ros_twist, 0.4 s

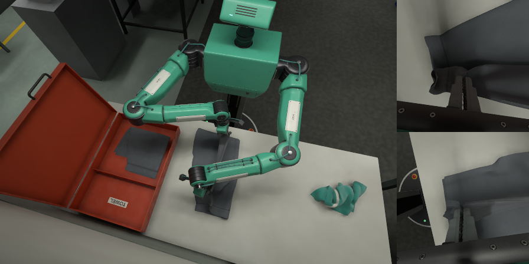R 342 5 971, 0 22 -98, 100 0 0, 3. L 651 -20 922, 4 21 -98, -98 18 0, 3. Base. Camera 835 24 1944, -42 -15 -89, -26 96 -4

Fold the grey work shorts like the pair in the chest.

right_twist: {linear: {x: 0.001, y: 0.002, z: 0.000}, angular: {x: 0.00, y: 0.00, z: 0.00}}
right_gripper: {position: 0.000}
left_twist: {linear: {x: 0.000, y: 0.002, z: 0.000}, angular: {x: 0.00, y: 0.00, z: 0.00}}
left_gripper: {position: 0.000}
cmd_vel: {linear: {x: 0.000, y: 0.002}, angular: {z: 0.000}}
